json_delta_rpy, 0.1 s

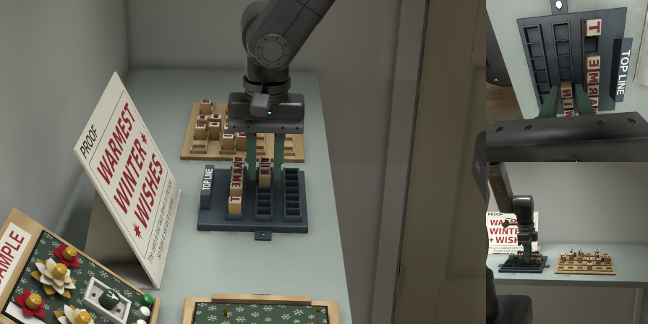R 506 -33 43, 0 0 -100, 100 0 0, 27. Base. Camera 501 1077 597, 3 -90 -44, -100 -4 1

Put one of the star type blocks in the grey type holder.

{"arm": {"position": {"x": 0.3, "y": -4.5, "z": 7.2}}}
